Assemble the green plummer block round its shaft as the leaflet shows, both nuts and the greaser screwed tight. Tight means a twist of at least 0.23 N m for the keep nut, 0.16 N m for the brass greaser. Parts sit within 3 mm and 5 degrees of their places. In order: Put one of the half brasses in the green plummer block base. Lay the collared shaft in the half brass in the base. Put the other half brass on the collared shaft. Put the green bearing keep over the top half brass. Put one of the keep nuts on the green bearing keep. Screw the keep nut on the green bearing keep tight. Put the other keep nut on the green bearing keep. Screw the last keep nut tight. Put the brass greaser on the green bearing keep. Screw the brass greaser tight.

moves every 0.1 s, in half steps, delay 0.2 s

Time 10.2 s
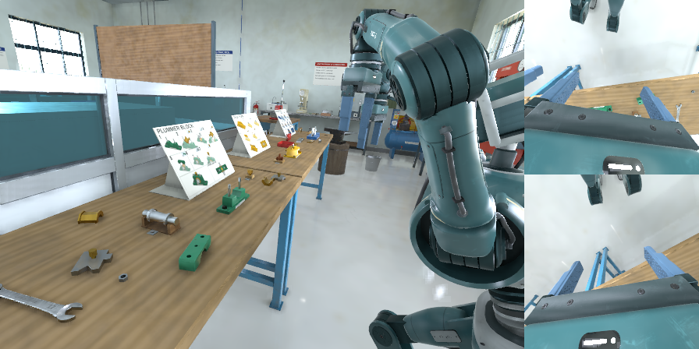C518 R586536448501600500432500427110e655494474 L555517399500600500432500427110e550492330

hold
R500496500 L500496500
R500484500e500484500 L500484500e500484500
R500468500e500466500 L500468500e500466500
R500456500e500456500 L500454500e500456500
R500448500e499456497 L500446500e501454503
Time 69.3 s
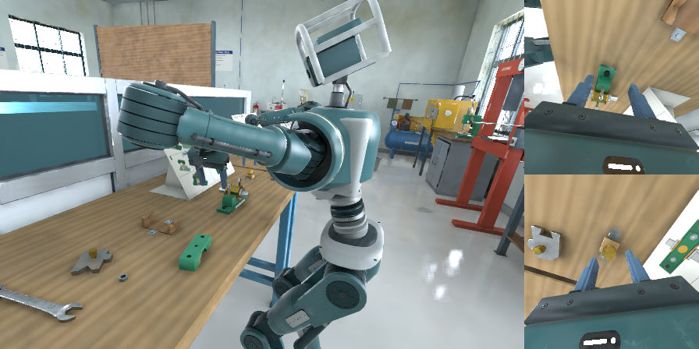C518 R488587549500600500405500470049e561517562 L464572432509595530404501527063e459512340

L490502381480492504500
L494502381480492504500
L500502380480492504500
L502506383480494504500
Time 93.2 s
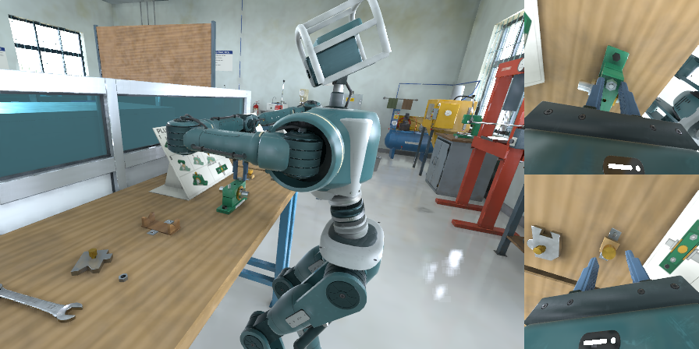C518 R488587549500600500405500470049e561516562 L482581479499600500597500475027e448530412

L500500500500438500500e500496500
L500500500500412500500
L500500500501394503500
Re500502500 L500500500501388503500e500494500
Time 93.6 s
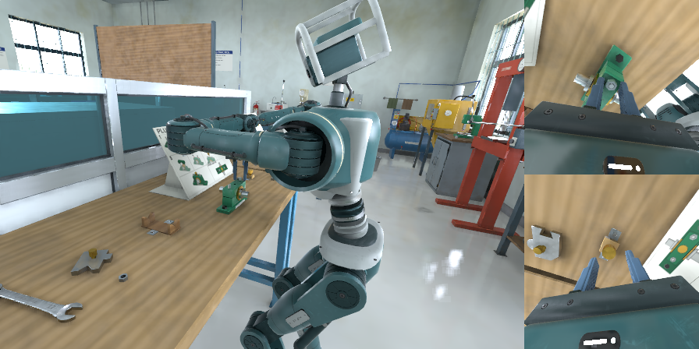C518 R488587549500600500405500470049e561516562 L482580479500600499600500507027e448530412

L500498500501386503500
L500498500499386502500
L500500500499386502500
L500500500499386502500e501494503
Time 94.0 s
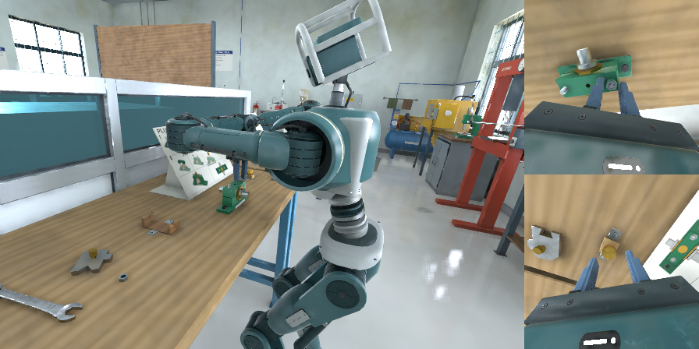C518 R488587549500600500405500470049e561516562 L482580479500600500561500580027e448529412

L500500500501386503500
L500498500501386503500
L500500500500386500500e501494503
L500500500500386500500
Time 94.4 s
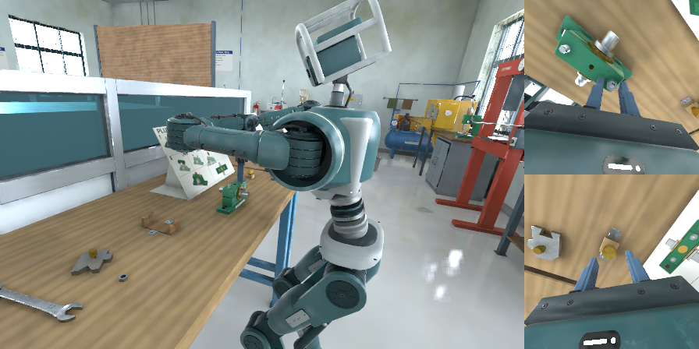C518 R488587549500600500405500470049e561516562 L482580479500600500479500598027e448528412

L500500500501386503500
L500500500501386503500e501492498
L500498500499386502500
L500498500499386502500
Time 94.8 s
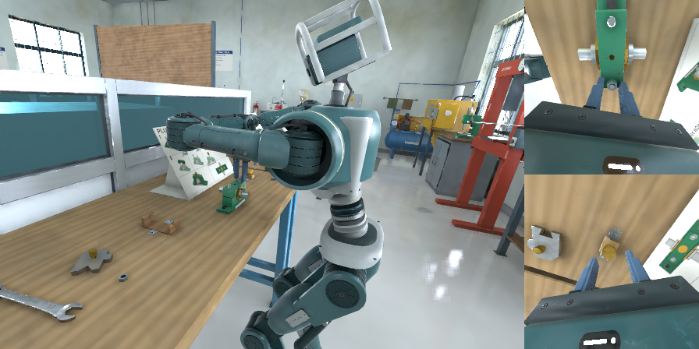C518 R488587549500600500405500470049e561516562 L482580479500600500412500548027e448528412

L500498500502386501500
L500500500502386501500
L500500500499386502500
L500500500499386502500e501488503
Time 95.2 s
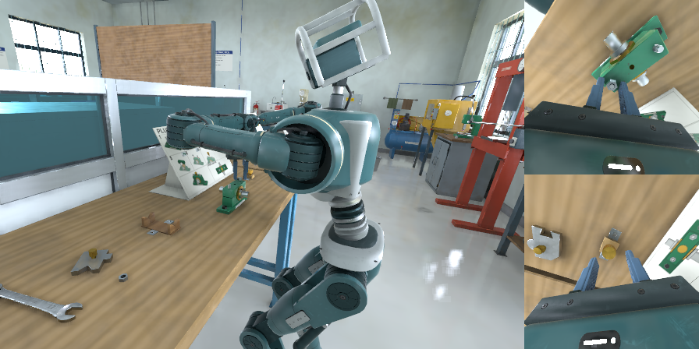C518 R488587549500600500405500470049e561517562 L482580479500600500407500464027e448526412

L500500500501386503500
L500500500501386503500
L500500500500390500500
L500498500500412500500
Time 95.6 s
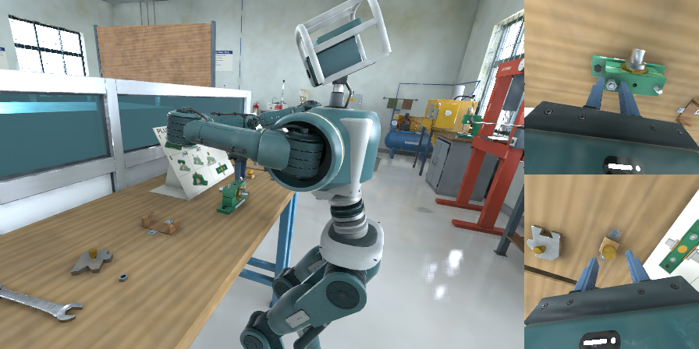C518 R488587549500600500405500470049e561516562 L482580479499600500467499406027e448525412

L500500500502436501473e501490498
L500500500502464501500
hold
hold
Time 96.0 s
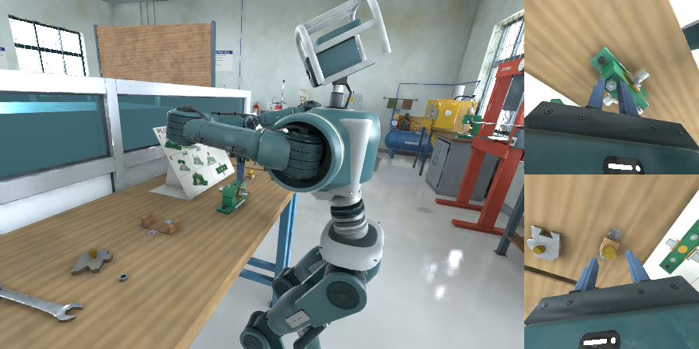C518 R488587549500600500405500470049e561517562 L482580479500600500525500403019e448524412

L500500500500506500500
L500500500498532499500
L500500500498562499500
L500500500498588499500
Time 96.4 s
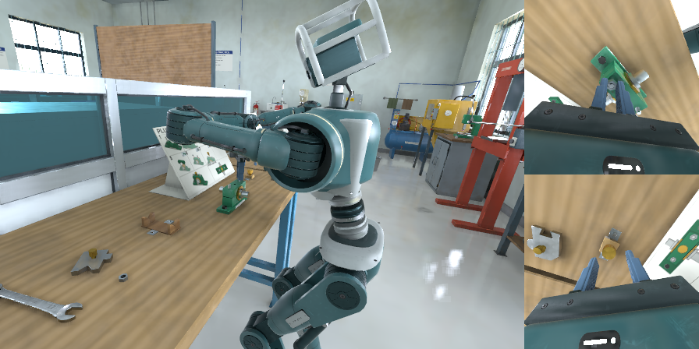C518 R488587549500600500405500470049e561517562 L482580479500600500523500403016e448523412

L500500500499606497500
L500500500499612497500e500502500
L500500500499614497500
L500500500499616497500
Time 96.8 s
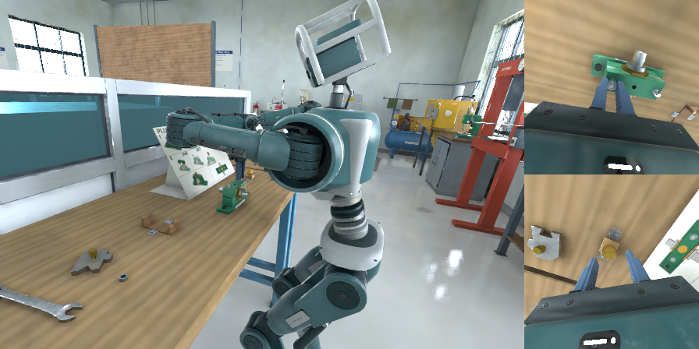C518 R488587549500600500405500470049e561517562 L482580479500600500455500411016e448525412

L500500500499614497500
L500500500499614497500e500500500
L502500501499614497500
L502500501499614497500
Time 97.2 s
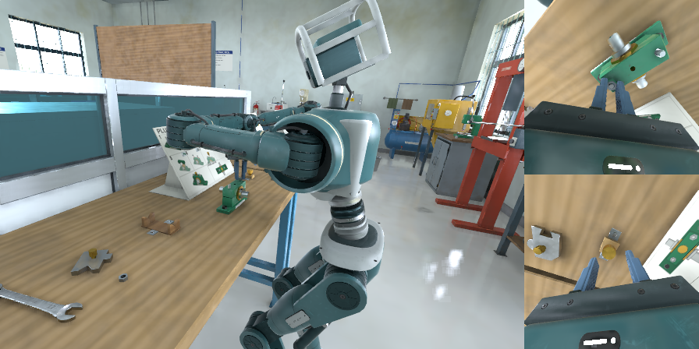C518 R488587549500600500405500470049e561517562 L482580479500600500403500476016e448527412

L502500501501614498500
L502500501499614497500
L502500501499614497500e500498500
L502500501499614496500
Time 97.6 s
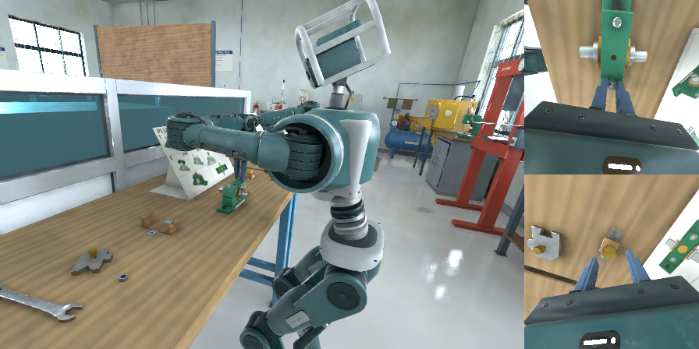C518 R488587549500600500405500470049e561517562 L482580479499600500418500558016e448527412

L502500501499614496500
L502500501499614497500
L503500499499616497500e500500500
L503500499499614497500
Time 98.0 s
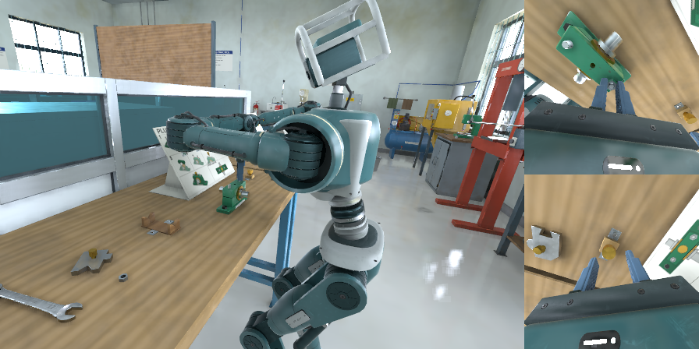C518 R488587549500600500405500470049e561517562 L482580479500600500491500600016e448528412

L503500499499614497500
L503500499499614497500
L503500499497616497500
L503500499497616497500e501498503
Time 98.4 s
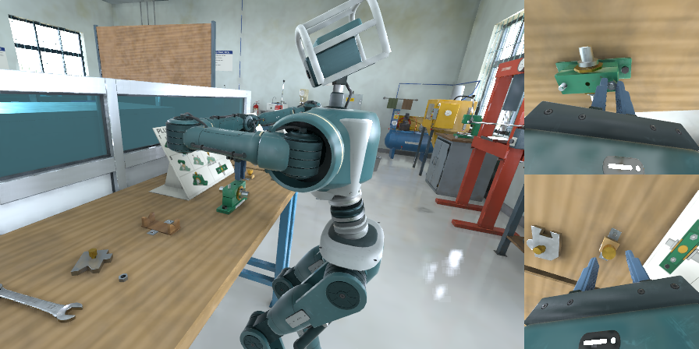C518 R488587549500600500405500470049e561517562 L482580479499600500569500572016e448529412

L503500499499610497500
L503500499499590497500
L503500499499566497500
L503500499499536497500
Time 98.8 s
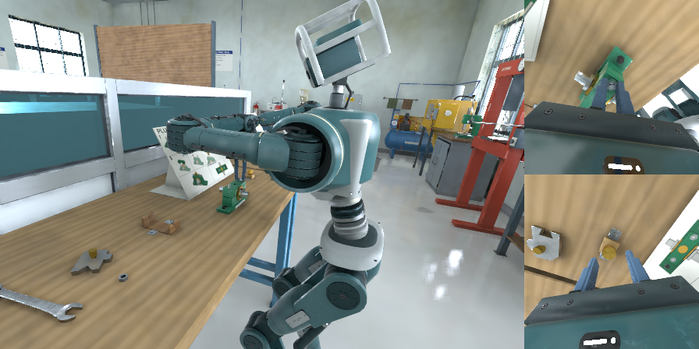C518 R488587549500600500405500470049e561517562 L482580479499600500600501497016e448529412

hold
hold
L501500498499500497511
hold
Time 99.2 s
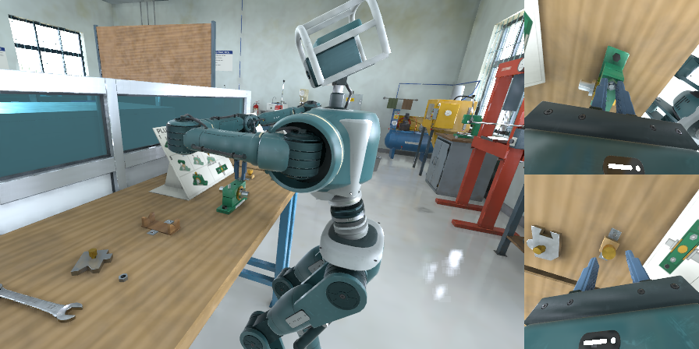C518 R488587549500600500405500470049e561517562 L482580479499600500597501475016e448530412

L500500500500498500500
hold
L500500500500494500500
L500500500500468500500
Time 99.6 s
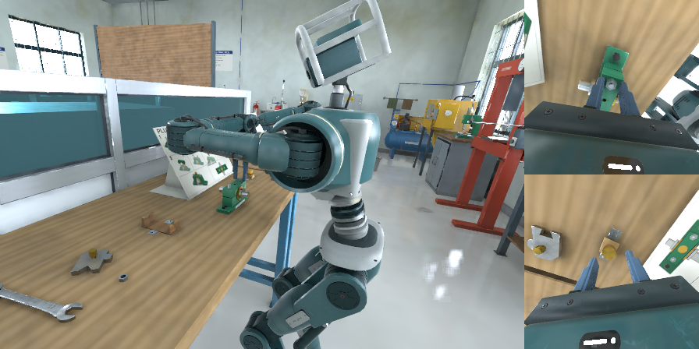C518 R488587549500600500405500470049e561517562 L482580479500600500597500475027e448530412

L500500500500438500500
L500500500499412502500e499494497
L500500500499394502500
L500500500501388503500
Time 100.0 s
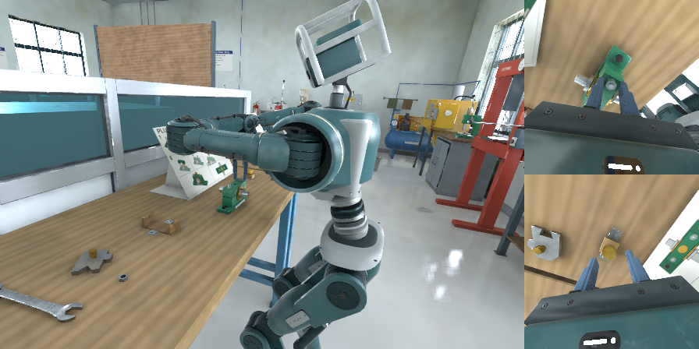C518 R488587549500600500405500470049e561517562 L482580479500600500600500507027e448530412

L500500500501386503500e500498500
L500500500501386503500
L500500500499386502500e501492503
L500500500500386500500
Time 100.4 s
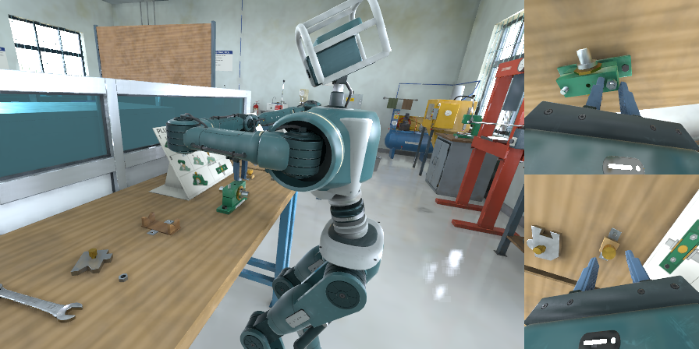C518 R488587549500600500405500470049e561516562 L482580479500600500561500579027e448529412

L500500500501386503500
L500500500501386503500
L500500500499386502500e501492503
L500500500500386500500
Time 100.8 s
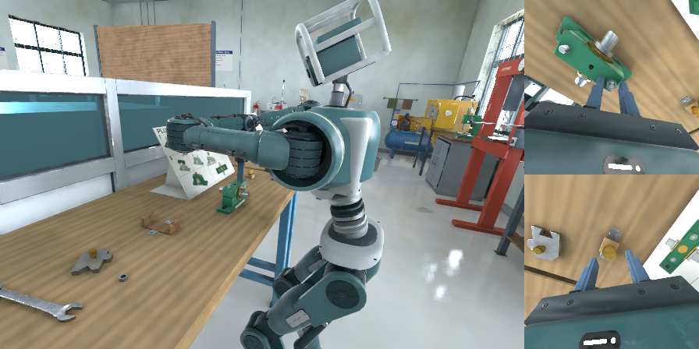C518 R488587549500600500405500470049e561516562 L482580479500600500480500598027e448529412

L500500500500386500500
L500500500501386503500
L500500500501386503500e501488498
L500500500499386502500
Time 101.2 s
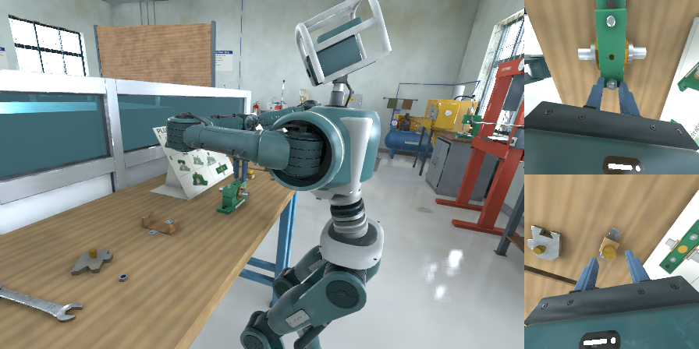C518 R488587549500600500405500470049e561516562 L482580479500600500412500548027e448528412

L500498500499386502500
L500498500502386501500
L500500500502386501500
L500502500499386502500
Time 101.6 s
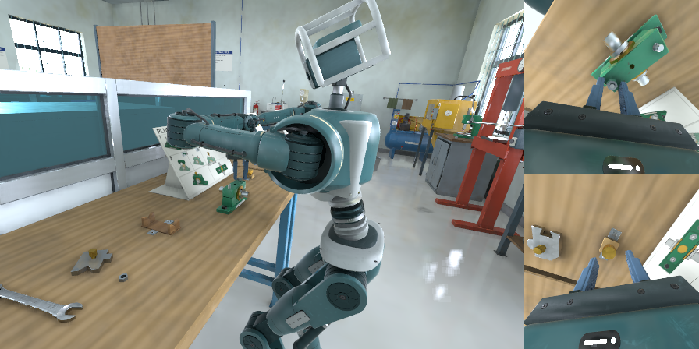C518 R488587549500600500405500470049e561517562 L482580479500600500406500465027e448526412

L500502500499386502500e500488500
L500500500501386503500
L500500500502390501500
L500500500500410500500
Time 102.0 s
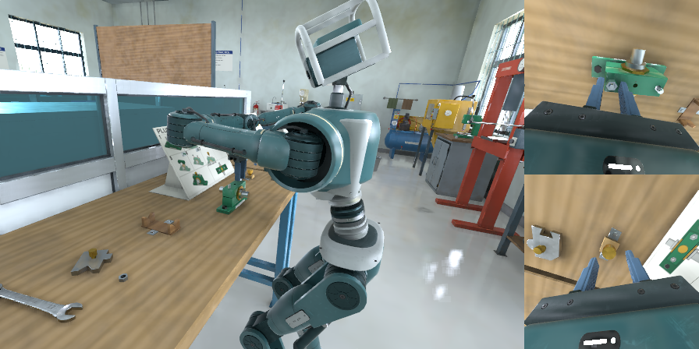C518 R488587549500600500405500470049e561517562 L482580479500600499466499406027e449525412

L498498499500434500473
L500498500500466500500
L500500500500490500500
hold
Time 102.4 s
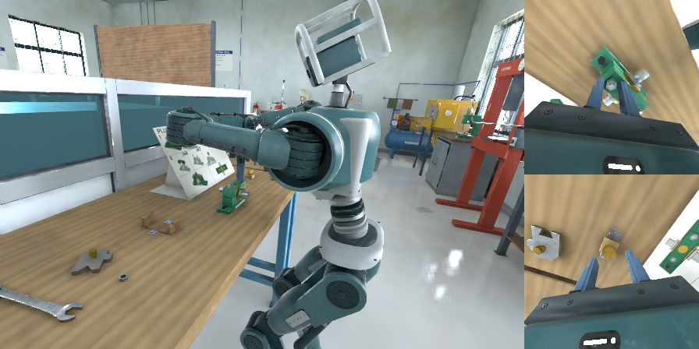C518 R488587549500600500405500470049e561516562 L482580479500600500525499403022e448525412

L500500500500506500500
L500500500500532500500
L500500500500562500500
L500500500500588500500e500500500
